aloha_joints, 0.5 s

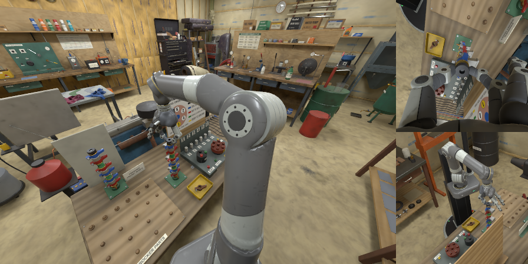R joints 43 18 59 91 -44 96 -52, 561 40 329, 0 0 -100, 77 64 0, 25, tips 0 -25 175, 30 106 171, 0 23 177, -30 106 171. Torso joints 696. Camera 19 120 770, 73 -33 -60, -41 -91 0
[0.747, 0.306, 1.024, 1.582, -0.770, 1.683, -0.902, 0.16, 0.000, -0.025, 0.175, 0.030, 0.106, 0.171, 0.000, 0.023, 0.177, -0.030, 0.106, 0.171, 0.696]

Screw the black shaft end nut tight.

[0.627, 0.260, 0.850, 1.579, -0.695, 1.668, 0.036, 0.07, 0.000, 0.000, 0.165, 0.030, 0.095, 0.176, 0.000, -0.014, 0.159, -0.030, 0.098, 0.175, 0.695]
